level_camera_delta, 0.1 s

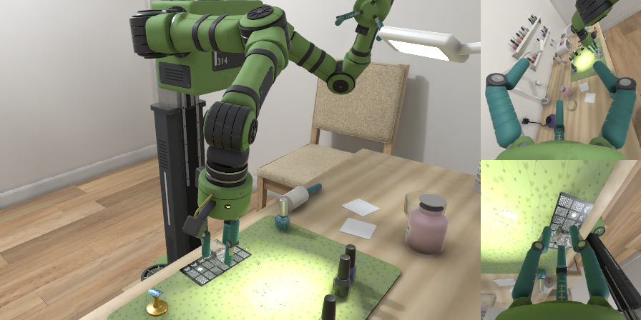R -36 395 564, -9 99 11, -99 -7 -14, 35. L 276 41 941, -42 16 -89, -87 20 45, 102. Camera 433, 0 38 93, 100 1 0

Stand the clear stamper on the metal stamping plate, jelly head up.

R500505501506500504494
